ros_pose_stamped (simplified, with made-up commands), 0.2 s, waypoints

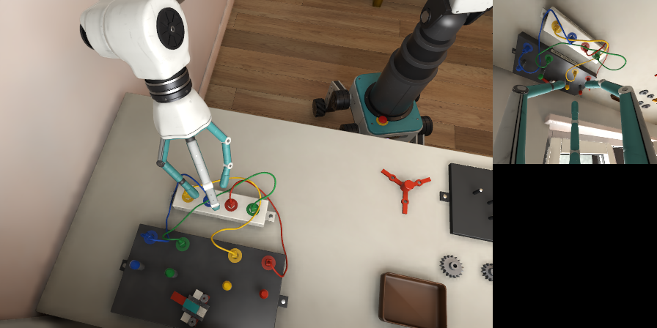R 511 -707 993, 48 14 -87, 18 95 25, 48, tips 0 -30 199, 26 16 199, -26 15 200. Base. Camera 690 -656 1556, -38 3 -93, 11 99 -1
pose: {position: {x: 0.5106, y: -0.7069, z: 0.9934}, orientation: {x: 0.119, y: 0.959, z: 0.101, w: 0.238}}
gripper: {position: 0.0478}
thumb: {thumb_x: 0.0000, thumb_y: -0.0305, thumb_z: 0.1994}
index: {index_x: 0.0261, index_y: 0.0155, index_z: 0.1994}
middle: {middle_x: -0.0259, middle_y: 0.0150, middle_z: 0.1996}
base: {forward: 0.0000, left: 0.0000, turn_left: 0.000}

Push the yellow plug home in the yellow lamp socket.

finished: true
